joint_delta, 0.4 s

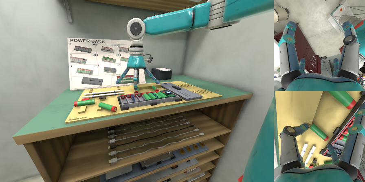R joints 80 75 -77 105 94 -80 -88, 467 -340 47, 1 -1 -100, -70 72 -1, 70, tips 0 -42 123, 96 0 109, 0 42 123, -91 0 113. L joints 141 72 -94 83 -49 115 -45, 387 290 431, 0 0 -100, 0 -100 0, 126, tips 0 73 123, 73 0 123, 0 -73 123, -73 0 123. Torso joints 343. Base. Head -41 21. Camera 148 -61 173, 70 -62 -35, -66 -75 0

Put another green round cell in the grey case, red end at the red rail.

R487494496496491512501501t500501500i500500500m500500500r498500498 B500500500 E500500
